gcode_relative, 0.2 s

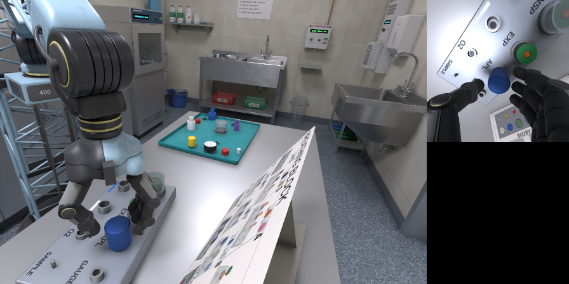R 845 -190 108, 0 0 -100, 41 91 0, 52, tips 0 -39 176, 30 36 178, 0 37 178, -30 36 178. Base. Camera 1180 -348 439, -55 72 -43, 78 63 6

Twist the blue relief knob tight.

G91 G1 X0.5 Y-0.2 Z-2.1 A0.0 B0.0 C18.2 S51.7
